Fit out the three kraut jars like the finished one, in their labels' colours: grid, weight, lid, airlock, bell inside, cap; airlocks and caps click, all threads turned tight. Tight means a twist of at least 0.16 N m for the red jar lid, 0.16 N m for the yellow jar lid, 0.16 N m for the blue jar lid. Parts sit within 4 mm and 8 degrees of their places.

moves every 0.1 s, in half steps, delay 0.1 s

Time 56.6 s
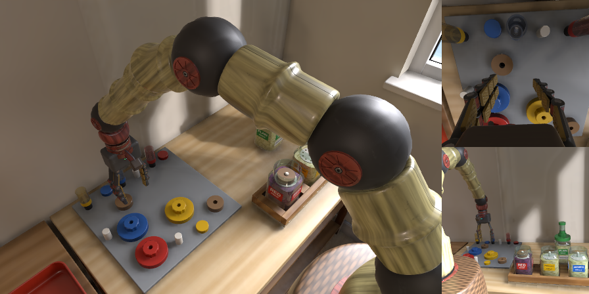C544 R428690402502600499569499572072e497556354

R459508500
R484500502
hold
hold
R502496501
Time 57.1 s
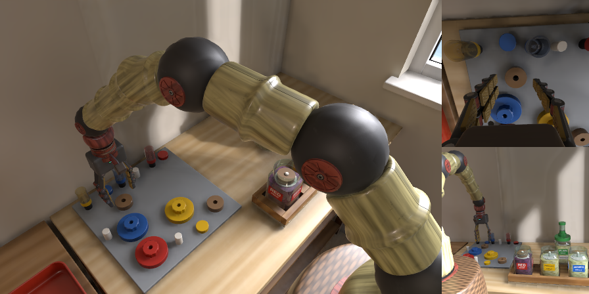C544 R422691402500600500569500572072e494560354

hold
hold
hold
R504496502
hold
hold
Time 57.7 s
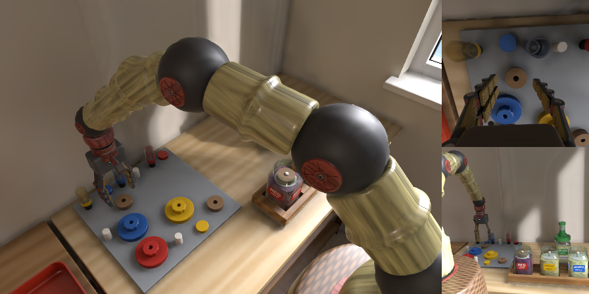C544 R422691402500600500569500572072e494560354

R504496500
hold
R504508500
R504528500
R504538500
R504532502
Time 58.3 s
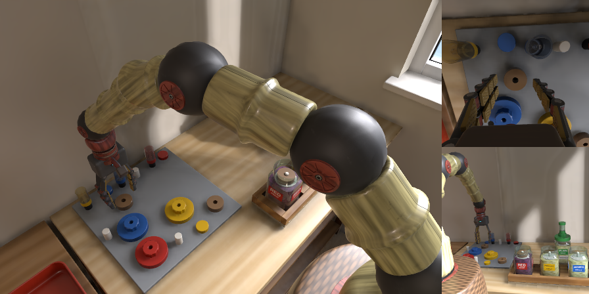C544 R422696402500600500569500572072e493562355

R503516499
R503502499
hold
R504496500
hold
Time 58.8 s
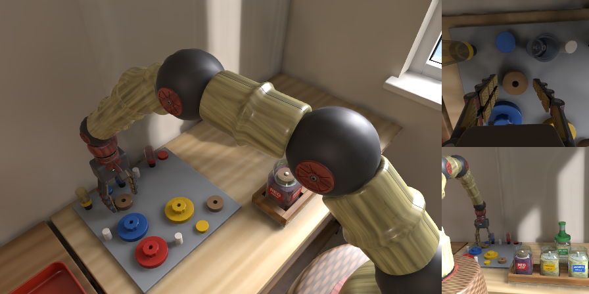C544 R422699402500600500569500572072e492565355

hold
R503496499502498501472
hold
R504496500500500500500
hold
hold
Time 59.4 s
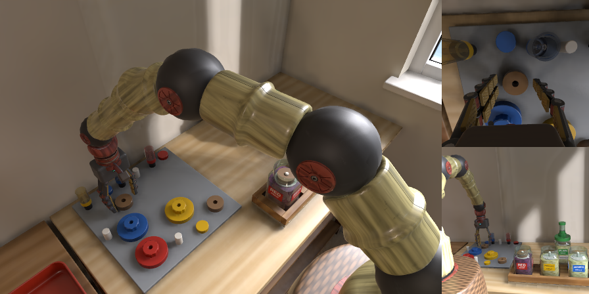C544 R422700402500600500569500573070e492565355

R503496499
hold
hold
hold
hold
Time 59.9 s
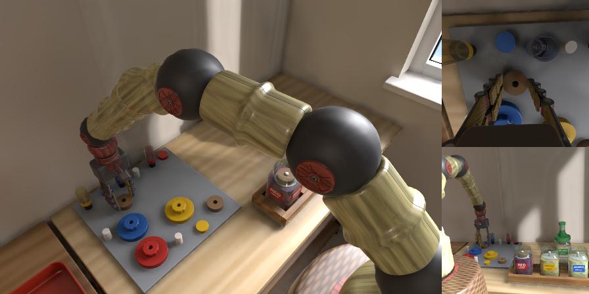C544 R422700402500600500569500573050e492565355

R503494499500500500493
R503486499
R506474501
R527452507
R554436512
R584428518
R607434524
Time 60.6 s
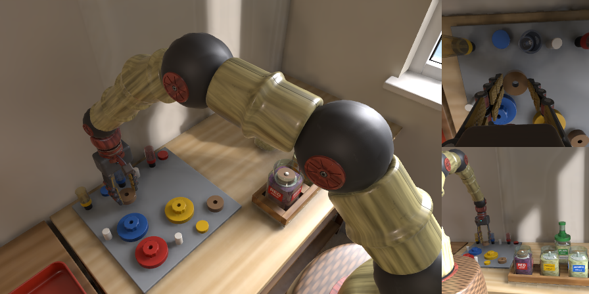C544 R430689404500600501569500573050e501552354

R618442528
R623448528498500499504
R623452528
R625456529
R625458529
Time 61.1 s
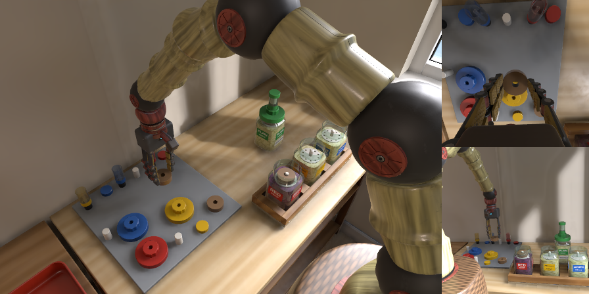C544 R462675411498600500569501573050e521534355

R626460530
R629462529
R629462529
R626464530
R626468530
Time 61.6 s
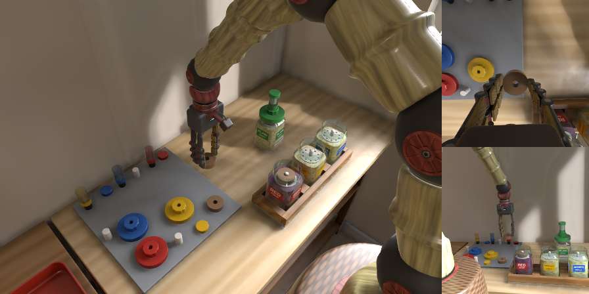C544 R496665419498600500569501573050e541523354

R629470529
R629470529
R629472529
R629474529
R629478529
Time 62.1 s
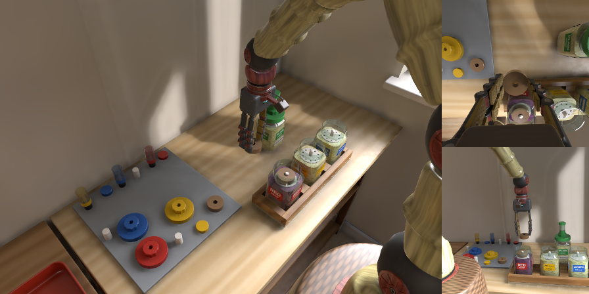C544 R530658427498600500569501573050e558518353

R627482528
R621488527
R607494524
R575504517
R544512510
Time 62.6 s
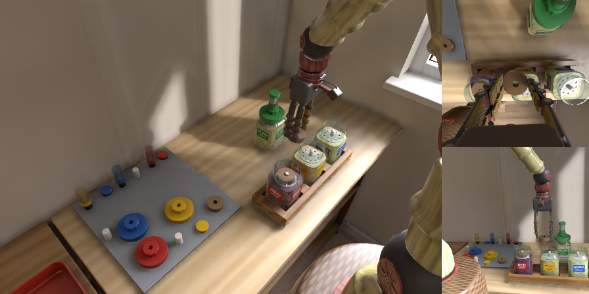C544 R559655434498600500569501573050e569518355

R516508503
R504500500
hold
R502496496
hold
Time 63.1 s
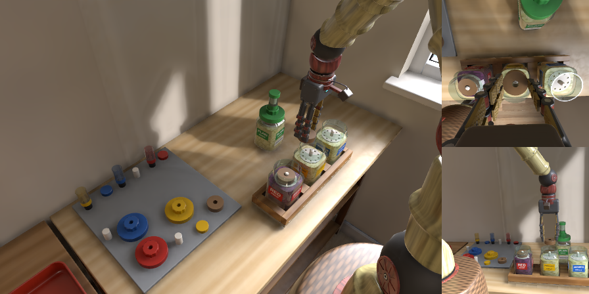C544 R565657436500600500569500573050e571519357

hold
R500496496
R498496495
hold
R500496496
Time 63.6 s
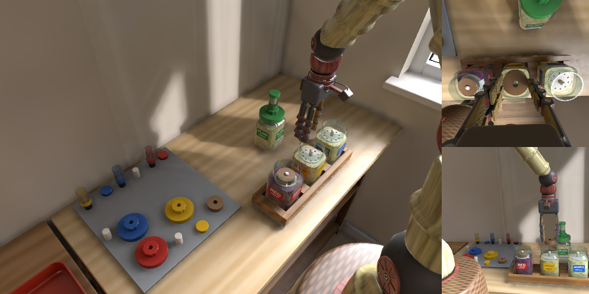C544 R565658436500600500569500573050e571519357

hold
hold
R507498490500500500507
R514502482
R524508475
R527514472
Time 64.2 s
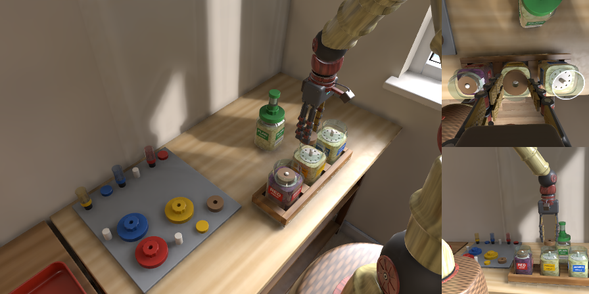C544 R567658434500600500569500573050e572518355

R518526479
R506532492
R498520499501500498500
hold
R500496496
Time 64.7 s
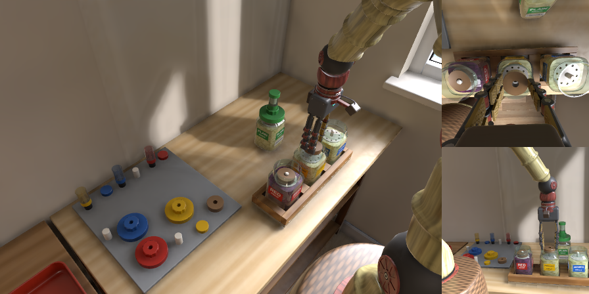C544 R570665431500600500569500573050e573520357

hold
R502496496
hold
R501496498500500500516
hold
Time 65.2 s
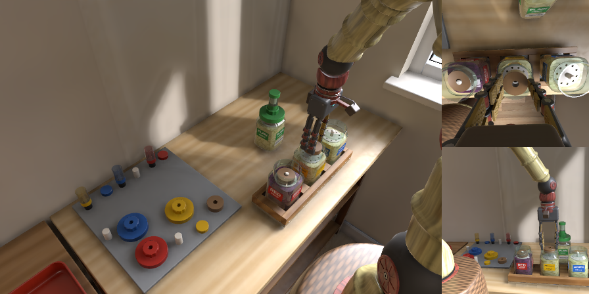C544 R570665431500600500569500573050e573520357

hold
hold
hold
hold
R499498497
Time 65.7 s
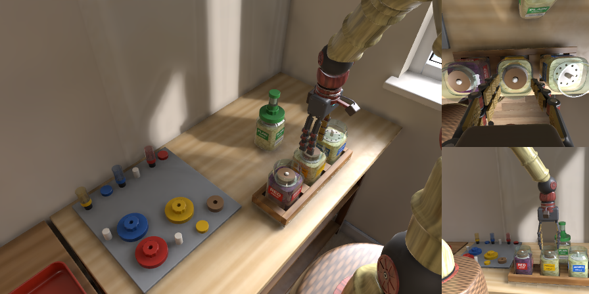C544 R570665431500600500569500573066e573520357

hold
hold
hold
R502488496500500500506
R498478495
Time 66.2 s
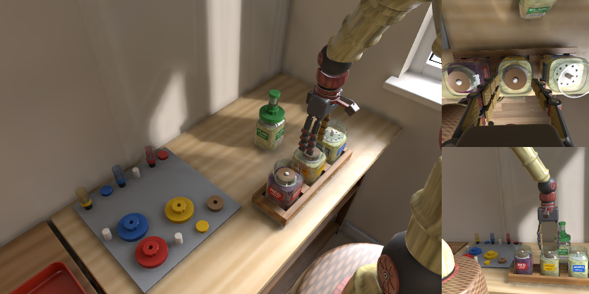C544 R570665431500600500569500573066e573520357

R482462490
R462452482
R428462470
R399486457
R383508453
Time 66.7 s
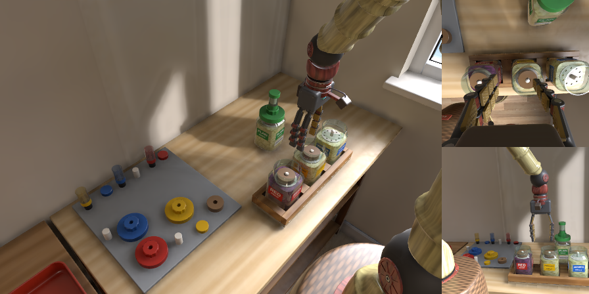C544 R555657425500600500569499573072e567515349

R381524452
R385534453
R388542451
R388548451
R390554453
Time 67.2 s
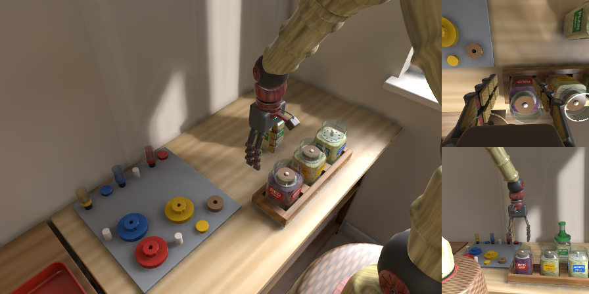C544 R527665414501600500569499572072e555517348

R393562455
R397568456
R410572462
R426572469
R457560479
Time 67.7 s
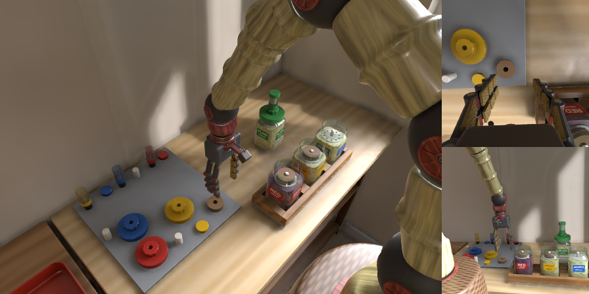C544 R500684403501600500569499573072e537527353

R482542492
R496520498
hold
hold
hold
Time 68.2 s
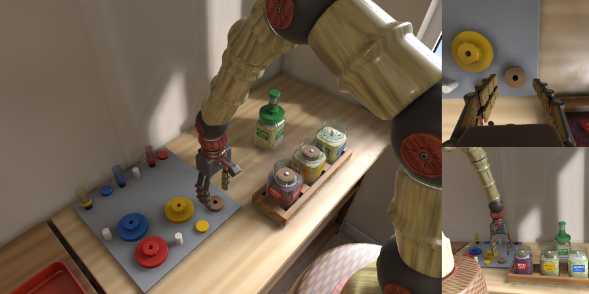C544 R495691401500600500569500573072e531534356

hold
hold
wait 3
R502518501
R502538501
R503540499
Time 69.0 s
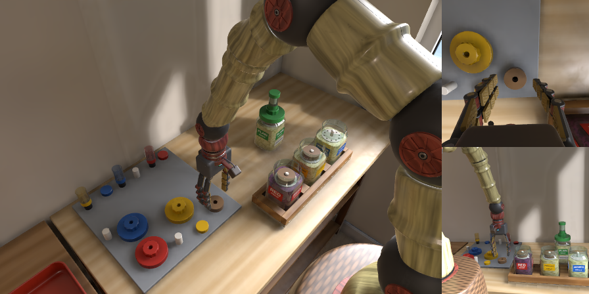C544 R495695401500600500569500573072e530535357

R500524500
R501508498
hold
hold
hold
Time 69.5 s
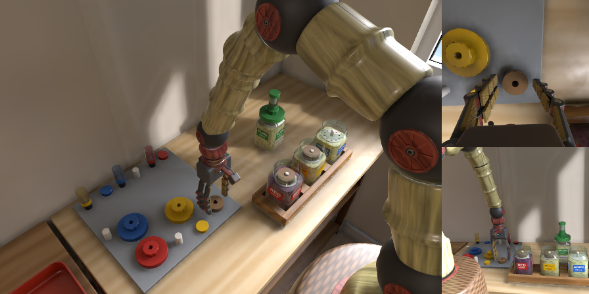C544 R495700401500600500569500573072e528539359

R502498501500500500472
hold
hold
hold
hold
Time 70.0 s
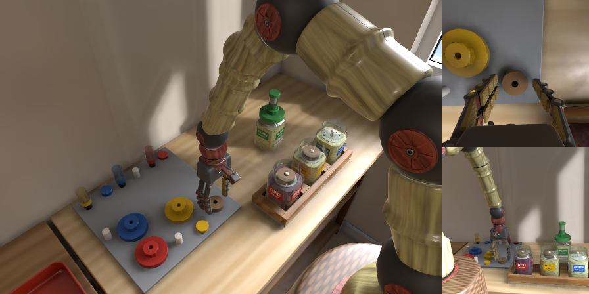C544 R495700401500600500569500573070e528540359

hold
hold
hold
hold
hold
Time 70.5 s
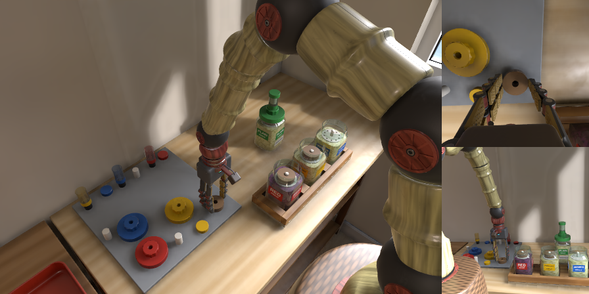C544 R495700401500600500569500573053e528539359

R501496498
R501488498
R503472499
R511444505
R525418513
R547404528
